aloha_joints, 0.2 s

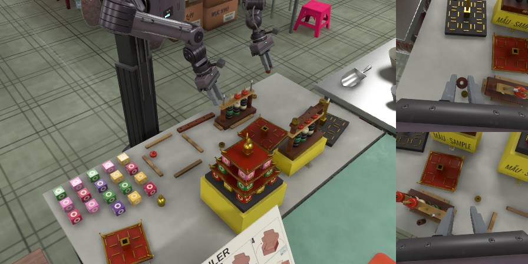R joints 122 50 -135 131 -51 -22 -25, 459 -187 1003, 46 5 -88, 11 -99 0, 31. L joints 102 45 -112 113 -56 -23 -37, 540 140 1000, 49 -10 -86, -19 -98 0, 20. Torso joints 794. Base. Camera 933 -1152 1812, -37 64 -67, 86 50 0
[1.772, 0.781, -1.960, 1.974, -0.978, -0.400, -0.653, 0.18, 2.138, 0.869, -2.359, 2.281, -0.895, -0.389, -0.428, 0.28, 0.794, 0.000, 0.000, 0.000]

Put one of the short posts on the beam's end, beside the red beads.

[1.795, 0.679, -1.897, 1.990, -1.045, -0.363, -0.595, 0.00, 2.194, 1.180, -2.506, 2.310, -0.794, -0.382, -0.900, 0.28, 0.794, 0.000, 0.000, 0.000]
